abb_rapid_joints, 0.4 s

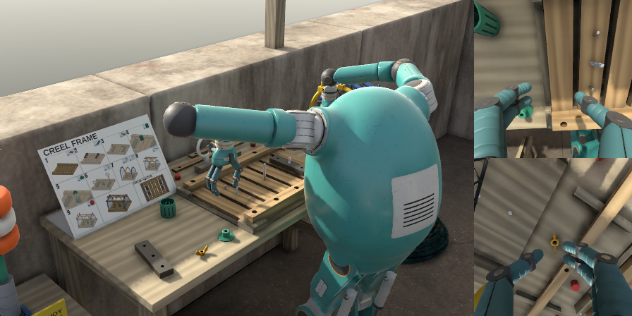R joints 82 62 -79 78 93 -77 -105, 537 -312 68, -1 0 -100, -75 66 1, 29, tips 0 -24 145, 12 23 146, -12 23 146. L joints 75 98 -80 139 -94 69 -23, 291 322 100, 0 1 -100, 15 -99 -1, 67, tips 0 43 145, 12 -41 147, -12 -41 146. Torso joints 478. Base. Camera -1040 1063 955, 77 -46 -44, -51 -86 0
T_ROB_R: MoveAbsJ [81.8,62.2,-79.5,78.5,92.8,-76.8,-105.1], vmax, fine, tool0;
T_ROB_R: g_MoveTo 29.3;
T_ROB_R: Set_thumb [0.0,-23.7,145.2];
T_ROB_R: Set_index [11.5,22.7,146.4];
T_ROB_R: Set_middle [-11.5,22.7,146.4];
T_ROB_L: MoveAbsJ [74.7,98.0,-79.5,138.5,-94.2,69.5,-22.7], vmax, fine, tool0;
T_ROB_L: g_MoveTo 66.6;
T_ROB_L: Set_thumb [0.0,42.7,145.4];
T_ROB_L: Set_index [11.5,-41.0,146.5];
T_ROB_L: Set_middle [-11.5,-40.9,146.4];
Set_torso [477.7];
Set_base [0.0,0.0,0.0];

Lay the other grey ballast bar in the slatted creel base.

T_ROB_R: MoveAbsJ [80.5,60.9,-81.2,77.4,92.2,-74.0,-105.2], vmax, fine, tool0;
T_ROB_R: g_MoveTo 30.7;
T_ROB_R: Set_thumb [0.0,-24.3,145.4];
T_ROB_R: Set_index [11.5,23.6,146.5];
T_ROB_R: Set_middle [-11.5,23.6,146.5];
T_ROB_L: MoveAbsJ [66.7,116.6,-84.1,134.2,-90.1,58.2,-49.6], vmax, fine, tool0;
T_ROB_L: g_MoveTo 67.1;
T_ROB_L: Set_thumb [0.0,43.1,145.4];
T_ROB_L: Set_index [11.5,-41.4,146.6];
T_ROB_L: Set_middle [-11.5,-41.3,146.5];
